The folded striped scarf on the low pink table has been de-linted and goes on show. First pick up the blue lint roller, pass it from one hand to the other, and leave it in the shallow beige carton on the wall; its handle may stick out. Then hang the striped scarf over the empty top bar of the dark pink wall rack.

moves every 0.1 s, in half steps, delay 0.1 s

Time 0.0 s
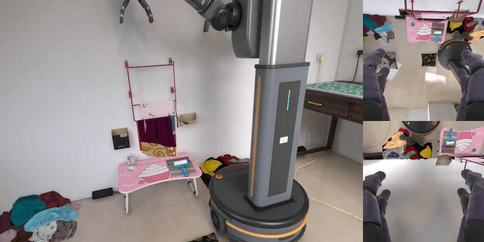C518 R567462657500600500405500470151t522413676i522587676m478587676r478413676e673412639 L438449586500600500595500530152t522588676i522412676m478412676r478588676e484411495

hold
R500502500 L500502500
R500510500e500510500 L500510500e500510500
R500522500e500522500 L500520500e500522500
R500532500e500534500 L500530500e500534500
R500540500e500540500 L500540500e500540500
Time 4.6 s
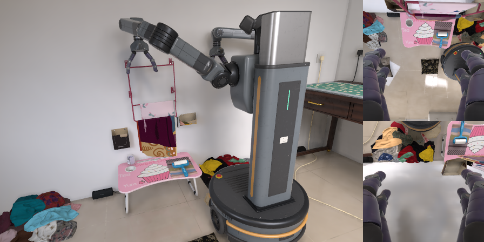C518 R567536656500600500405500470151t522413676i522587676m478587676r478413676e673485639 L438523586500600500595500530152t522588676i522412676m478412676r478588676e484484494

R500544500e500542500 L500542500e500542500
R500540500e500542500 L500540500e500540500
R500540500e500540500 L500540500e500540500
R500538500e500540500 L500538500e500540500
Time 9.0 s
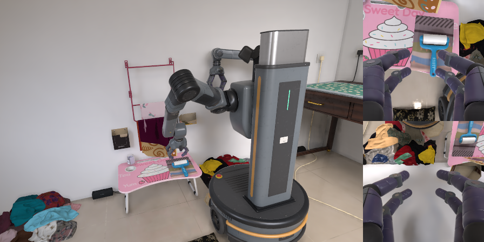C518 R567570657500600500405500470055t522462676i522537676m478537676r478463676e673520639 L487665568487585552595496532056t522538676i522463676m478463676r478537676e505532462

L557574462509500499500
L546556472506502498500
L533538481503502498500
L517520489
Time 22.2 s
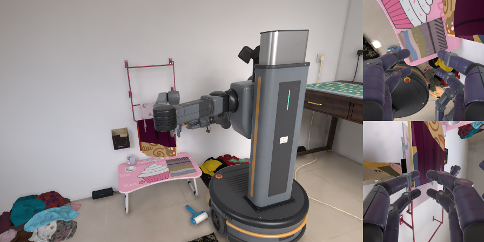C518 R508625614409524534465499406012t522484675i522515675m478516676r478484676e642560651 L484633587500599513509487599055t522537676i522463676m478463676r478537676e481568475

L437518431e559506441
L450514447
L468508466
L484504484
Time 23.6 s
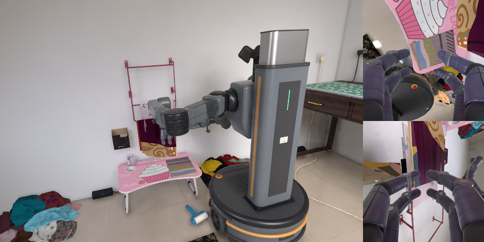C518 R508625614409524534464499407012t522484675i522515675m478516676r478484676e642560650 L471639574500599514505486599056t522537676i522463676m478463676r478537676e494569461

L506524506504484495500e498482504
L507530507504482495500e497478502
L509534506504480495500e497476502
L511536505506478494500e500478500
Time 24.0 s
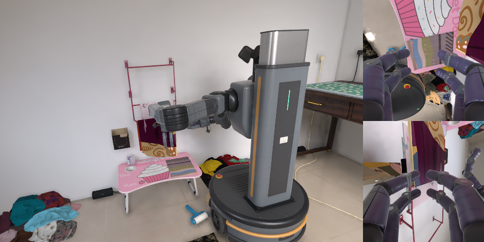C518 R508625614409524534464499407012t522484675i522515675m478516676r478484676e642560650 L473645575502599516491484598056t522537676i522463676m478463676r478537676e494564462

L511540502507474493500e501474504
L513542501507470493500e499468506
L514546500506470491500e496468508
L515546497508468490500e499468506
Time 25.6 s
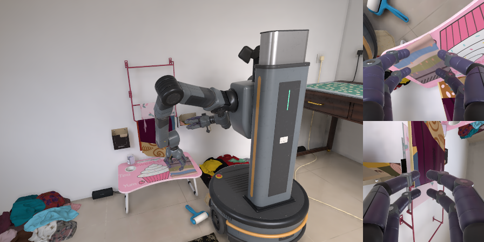C518 R508625614409524534464499407012t522484675i522515675m478516676r478484676e642560650 L484684561500593537403491524056t522537676i522463676m478463676r478537676e487536475

L506524455506458491500e491478525
L505520453504460492500e489480524
L503516450503462493500e491482525
L500512452504464495500e491482525
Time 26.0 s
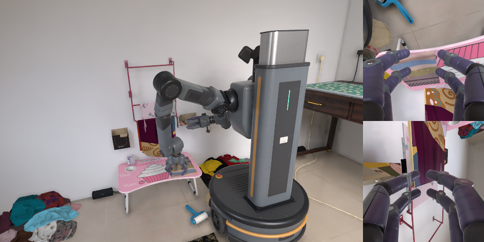C518 R508625614409524534464499407012t522484675i522515675m478516676r478484676e642560650 L485688552495592539400496496056t522537676i522463676m478463676r478537676e486533479

L502510456506466494500e489486524
L502508456506470494500e489488524
L500504457504472495500e491488523
L501502461502474496500e493494522
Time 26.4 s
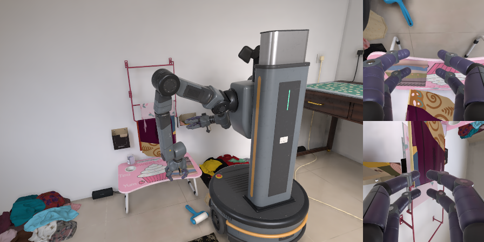C518 R508625614409524534464499407012t522484675i522515675m478516676r478484676e642560650 L484690542489591541404501472056t522537676i522463676m478463676r478537676e484529485

L498500465503476498500e492492517
L499500469503480498500e493496514
L498500472503482498500e494496513
L499500477502486499500e496496512
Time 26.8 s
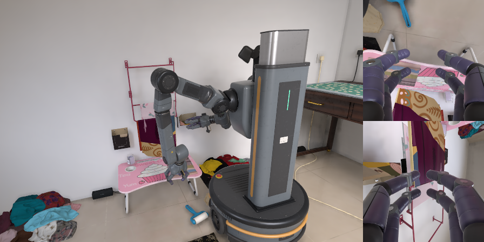C518 R508625614409524534464499407012t522484675i522515675m478516676r478484676e642560650 L484690535484590541410504456056t522537676i522463676m478463676r478537676e482527489

L499498481502490499500e498496508
L500498486500492500500e499498506
L500498493500494500500e498500504
hold
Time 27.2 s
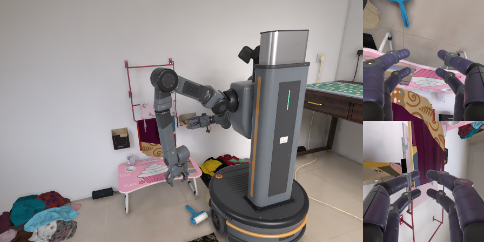C518 R508625614409524534464499407012t522484675i522515675m478516676r478484676e642560650 L484690531481590540414505449056t522537676i522463676m478463676r478537676e481527491

hold
hold
L506524501
L513550501
L519576504500502500500
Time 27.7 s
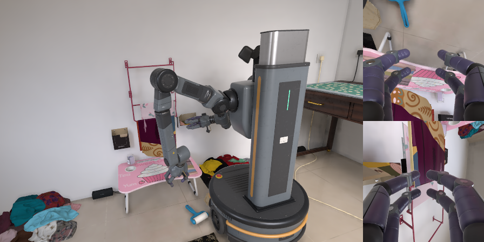C518 R508625614409524534464499407012t522484675i522515675m478516676r478484676e642560650 L485694531481590540414505449056t522537676i522463676m478463676r478537676e478533491

L525590505
L529598507
L529600507501502502500
L528598513
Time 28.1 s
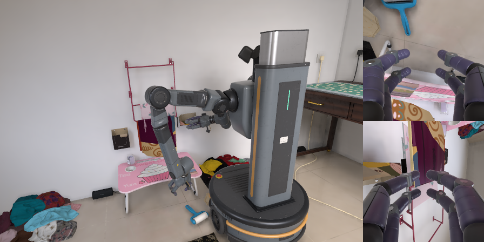C518 R508625614409524534464499407012t522484675i522515675m478516676r478484676e642560650 L490714533482589541414506450056t522537676i522463676m478463676r478537676e469557497

L528596520498500501500
L530592531
L530588542
L529580555
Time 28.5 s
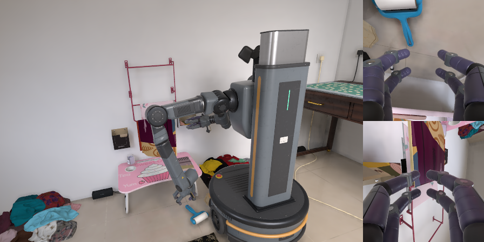C518 R508625614409524534464499407012t522484675i522515675m478516676r478484676e642560650 L496732537482589541413506450056t522537676i522463676m478463676r478537676e467576503

L527572562
L520552549
L512534533
L507516517
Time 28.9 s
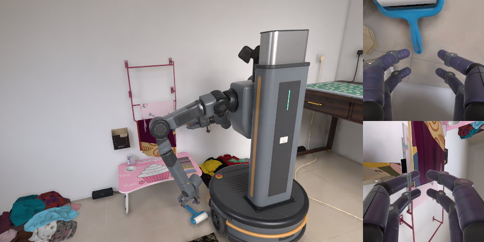C518 R508626614409524534464499407012t522484675i522515675m478516676r478484676e642560650 L501748548482589541414505450056t522537676i522463676m478463676r478537676e469593510

hold
hold
hold
L499512510t500496500i500504500m500504500r500496500
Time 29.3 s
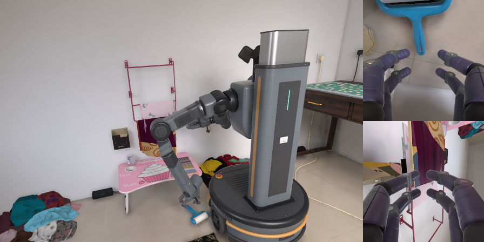C518 R508625614409524534464499407012t522484675i522515675m478516676r478484676e642560650 L502750551482589541414505450056t522537676i522463676m478463676r478537676e469595511

L496526522498500501500t500495500i500505500m500505500r500495500e503522522
L494540535496498501500t500495500i500505500m500505500
L493546543496498501500t500499500i500501500m500501500r500499500
L494544538497498502500t500495499i500508498m500508498r500492499
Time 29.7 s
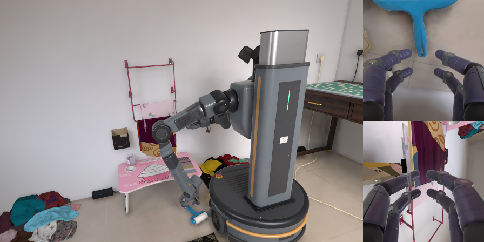C518 R508625614409524534464499407012t522484675i522515675m478516676r478484676e642560650 L501757556481590539414504449046t522532676i522467676m478467676r478533676e470600514

L494538528t500498500i500502500m500502500r500497500
L495530518t500495499i500507499m500507499r500494499
L495524511t500501501i500498501m500498501r500501501
L497516507
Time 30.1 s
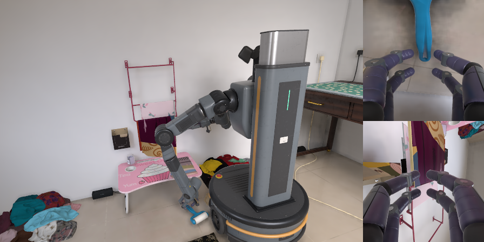C518 R508625614409524534464499407012t522484675i522515675m478516676r478484676e642560650 L500765562480590538414503449038t522529675i522472675m478472675r478528675e473607519

L498510504
Li500499500r500501500
L498502501t500501500
hold
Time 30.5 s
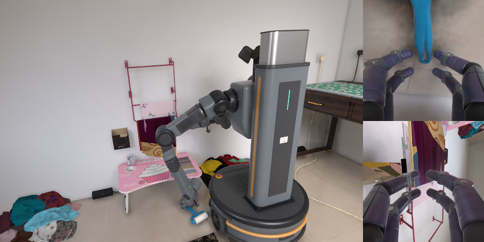C518 R508625614409524534464499407012t522484675i522515675m478516676r478484676e642560650 L500766562480590538414502449041t522529676i522470676m478470676r478530676e474609520

Lt500502500
Rt500495500i500505500m500505500r500495500 Lt500497500i500504500m500504500r500496500
Rt500487500i500514500m500514500r500486500 Lt500489500i500512500m500512500r500488500
Rt500479500i500521500m500521500r500479500 Lm500512500r500488500
Lt500488500i500511500m500511500r500489500
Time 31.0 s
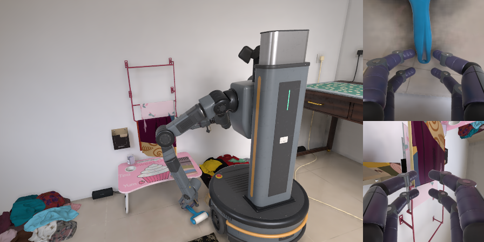C518 R508625614409524534464499407028t522476676i522523675m478523676r478477676e642560650 L499766562480590538414502449030t522525676i522476676m478476676r478524676e474609520

Lt500495498i500508497m500508497r500492497
Lt500487494i500521491m500517492r500483492
Lt500479490i500532484m500526486r500474486
Lt500478490i500530485
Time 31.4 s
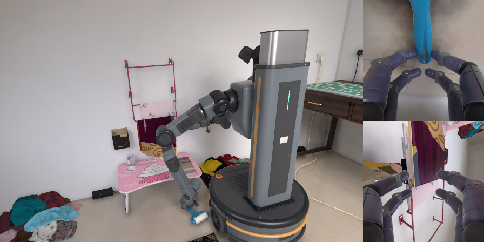C518 R508625614409524534464499407055t522462675i522537676m478537676r478463676e642560650 L499766562480590538414502449024t522522676i522480676m478491671r478509671e474609520

Lt500476490i500532485m500518491r500482491
Lt500479491i500529487m500515493r500485493
Lt500482494i500525490m500511496r500489496
Lt500483494i500523491m500509497r500491497
L499498498t500489497i500515495m500502500r500498500
R502500496 L499482491t500487496i500519493m500505498r500495498
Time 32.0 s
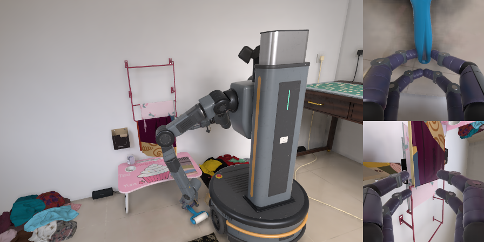C518 R508625614409524534464499407055t522462675i522537676m478537676r478463676e642560650 L499766562480590538414502449023t522522675i522480676m478493671r478507671e474609520

R504500492 L498462482t500489496i500516494m500502499r500498499
R505498489 L497442471
R506498487 L495428463t500488496i500517494m500504498r500496498
R506500484499500498500 L490422459
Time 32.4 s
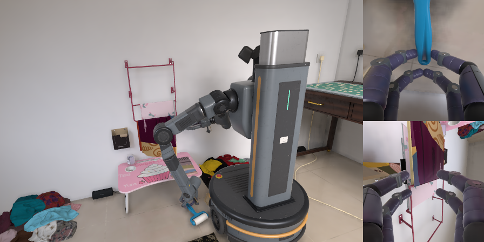C518 R508625613409524534464499407055t522462675i522537676m478537676r478463676e642561650 L499759559480590538414502449024t522522676i522479676m478492672r478508672e471603516

R506500484 L485420459500502500500t501485495i500521492m500508497r500493497
R507498486 L480420458498502501500t501483493i500524490m500511495r500490495
R507498486498500501500 L475422454t500481492i500527488m500513493r500487493
R506500487 L468420456498502501500t500479491i500530486m500515492r500484492
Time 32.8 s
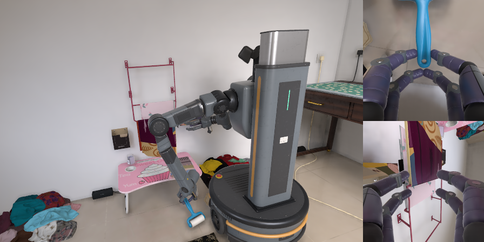C518 R510625609409525534465499407055t522462675i522537676m478537676r478463676e641561650 L496742550480591537414502449024t522521676i522479676m478493672r478508672e467586507

R506500487e494498499 L465418458t500478491i500532485m500517491r500482491
R507500486499500498500e494494499 L460416464497500499500i500533485
R507498486e494498499 L455414472496498498500e520392458
R507498486e493502497 L449410481496496498500i500532485r500483491
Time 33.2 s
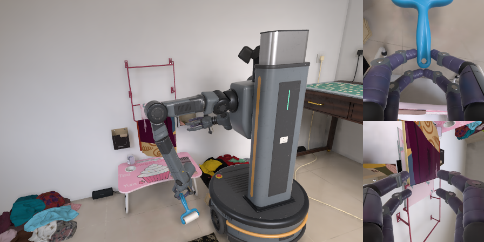C518 R511625606409525534465498406055t522462675i522537676m478537676r478463676e640561650 L488724541479591536414500449023t522521676i522479676m478493671r478507671e467565499

R507500486e494500499 L446410488496496498500
R506500484497500499500 L444410492495494496500
R506498484 L445408496494494494500
R507498486 L443408497494494494500
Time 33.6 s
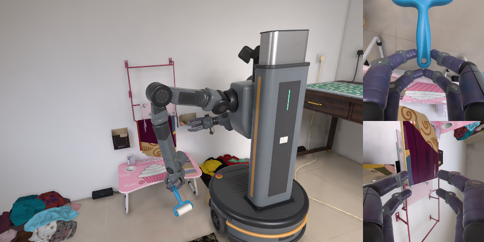C518 R512625603409526534464497407055t522462675i522537676m478537676r478463676e639562650 L477704537480593532416500446023t522521676i522479676m478493671r478507671e475541490

R506500487 L441410498495494496500
R506500487 L441410498495494496500
R507498486497500499500 L443410497494494494500t500479491i500531486m500516492r500484492
R507498486 L443408497494494494500
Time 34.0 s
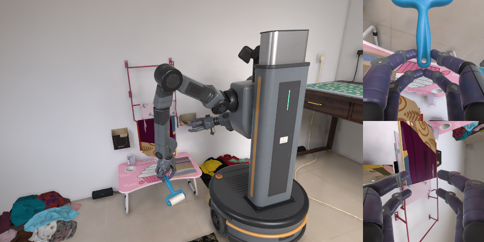C518 R514625600409526534464497407055t522462675i522537676m478537676r478463676e638562650 L464684537481595527418500442023t522521676i522479676m478493671r478507671e489522484

R507500486 L443408497495494496500
R506500484 L443410497495494496500e556466480
R506500487 L446414498494494494500e546474486
R503500491 L456432498495494496500e530480495
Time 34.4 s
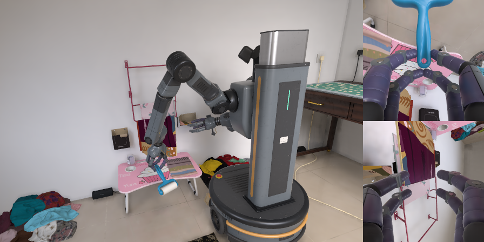C518 R515625597409527533465496407055t522462675i522537676m478537676r478463676e638563650 L452664536483596522421500439023t522521676i522479676m478493671r478507671e503512478

R503500493499500498500 L470456498e517488501
L486480500e507494500
R501498497 Le501500502
hold
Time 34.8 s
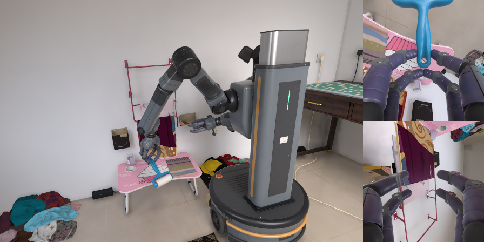C518 R516625595410527533464496407055t522462675i522537676m478537676r478463676e637564649 L445653535484597519423500436023t522521676i522479676m478493671r478507671e508509477

L500500500499500498500
L500498500
hold
hold
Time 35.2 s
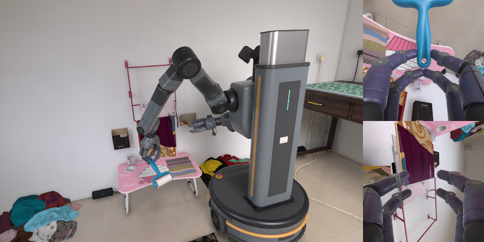C518 R516625595410527533464496407055t522462675i522537676m478537676r478463676e637564649 L445654535485597519423500437023t522521676i522479676m478493671r478507671e508509477

hold
L502500503
L507502507
L511504512e493500504
L514504517499498498500e492500506
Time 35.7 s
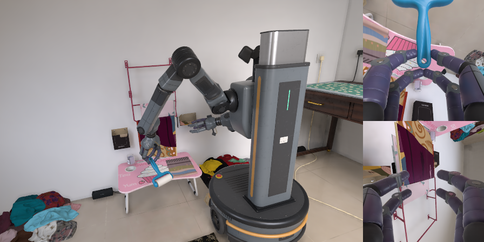C518 R516625595410527533464496407055t522462675i522537676m478537676r478463676e637564649 L446654536485597519423500436023t522521676i522479676m478493671r478507671e507509478

L516506521e491498511
L518506524e490498514
L519506526497498499500e487498513
L520506527e486498514
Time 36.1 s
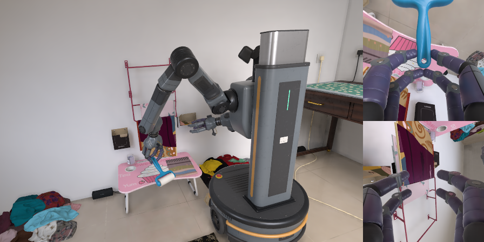C518 R516625595410527533464496407055t522462675i522537676m478537676r478463676e637564649 L449655541485597518423500436023t522521676i522479676m478493671r478507671e505509480

L524506532e486498514
L527506533499498498500e484500516
L528506534e484502513
L529504536499498498500e483504511
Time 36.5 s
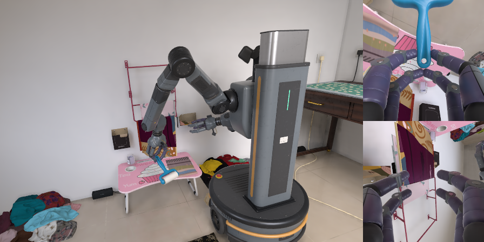C518 R516625595410527533464496407055t522462675i522537676m478537676r478463676e637564649 L455657548485597517425500434023t522521676i522479676m478493671r478507671e501508484

L530504538e484508508
L531502539499500498500e482512502
L535500542498498497500e482522495
L538496547498498497500e479534487
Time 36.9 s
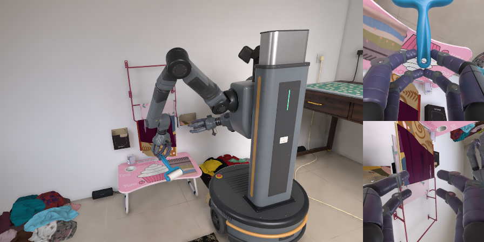C518 R516625595410527533464496407055t522462675i522537676m478537676r478463676e637564649 L461658555486598516425500434023t522521676i522479676m478493671r478507671e499510485

L539496551496498498500e475546476
L537492552e473554474
L537490548e476556475
L533488543498498497500e476558478
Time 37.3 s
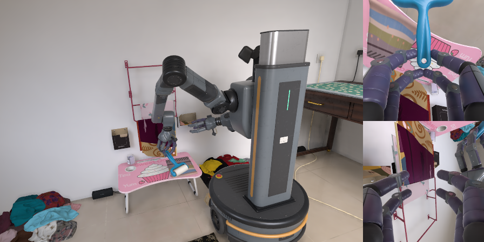C518 R516625595410527533464496407055t522462675i522537676m478537676r478463676e637564649 L470657567487598515426500433023t522521676i522479676m478493671r478507671e493522480

L530486542e473560482
L529486541e474564486
L528484539496498498500e471560493
L525480538e471558500
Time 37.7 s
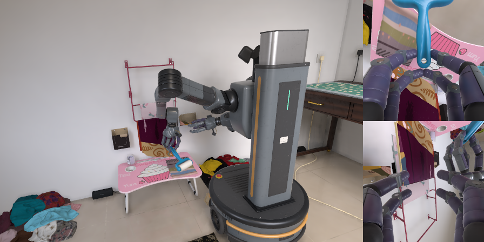C518 R516625595410527533464496407055t522462675i522537676m478537676r478463676e637564649 L476654575488598514427500432023t522521676i522479676m478493671r478507671e488532477

L524478539e473558503
L523478538499498498500e474556508
L520476537498496497500e472554512
L516472535498496497500i501532485e474550515
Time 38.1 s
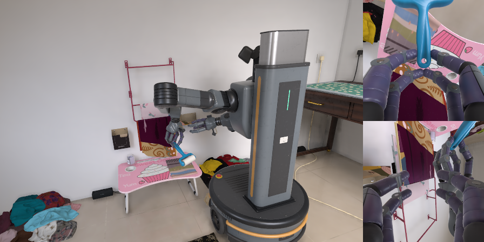C518 R516625595410527533464496407055t522462675i522537676m478537676r478463676e637564649 L481650583489599512428500431023t522521676i522479676m478493671r478507671e483544477

L515470533498496497500e476546521
L515468533496496498500e474542522
L510466534497496499500e474538527
L508464533499494498500e478532532
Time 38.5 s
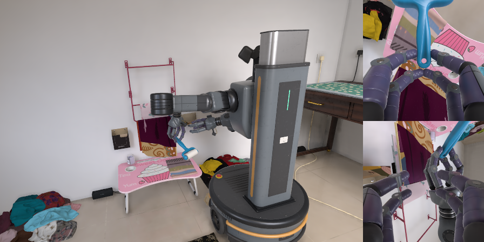C518 R516625595410527533464496407055t522462675i522537676m478537676r478463676e637564649 L485643590490599510430500428023t522521676i522479676m478493671r478507671e477554481

L507462532498492497500e478528532
L505460530498492497500e479526530
L502458528499492498500e482522534
L501458526497492499500e481520532
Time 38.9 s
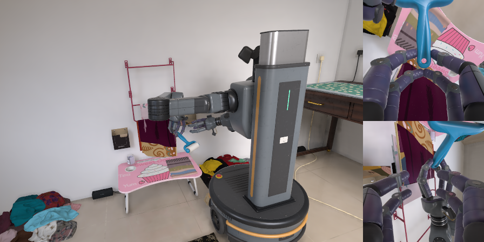C518 R516625595410527533464496407055t522462675i522537676m478537676r478463676e637564649 L486634598491599508435501424023t522521676i522479676m478493671r478507671e472562489

L501458526497492499500e482514534
L499458524498490497500e483510533
L497456521498490497500e487506530
L498458518499490498500e487506528
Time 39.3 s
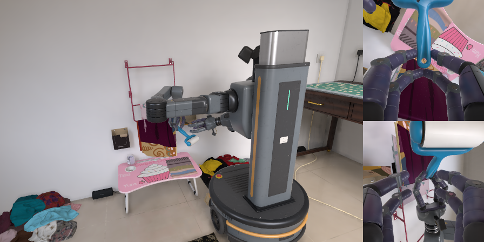C518 R516625595410527533464496407055t522462675i522537676m478537676r478463676e637564649 L486626603492599506439500420023t522521676i522479676m478493671r478507671e469564495

L498462518499490498500
L497464517499492498500
L496468512499492498500
L499474510499492498500
